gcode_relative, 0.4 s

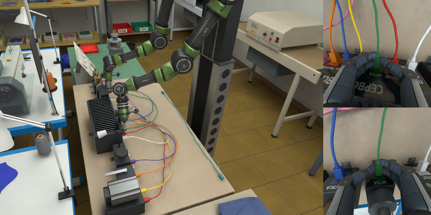R 459 -381 849, 7 11 -99, 9 99 12, 8, tips 0 -10 143, 12 13 146, -12 16 147. L 535 59 865, 0 -15 -99, 22 97 -15, 7, tips 0 14 144, 12 -8 147, -12 -13 146. Base. Camera 914 1071 1768, -43 -69 -58, -86 50 4

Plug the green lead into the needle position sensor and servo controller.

T1 G91 G1 X-3.8 Y1.4 Z13.2 A0.0 B0.1 C-0.3 S22.6
T1 M100 (thumb) 0.0 -25.0 9.2
T1 M100 (index) 0.0 19.1 6.3
T1 M100 (middle) 0.0 17.5 6.1
T2 G91 G1 X-4.3 Y1.2 Z13.2 A0.1 B0.1 C0.2 S22.1
T2 M100 (thumb) 0.0 21.0 8.5
T2 M100 (index) 0.0 -25.0 6.3
T2 M100 (middle) 0.0 -19.5 6.0
M100 (base) -0.7 0.2 0.0
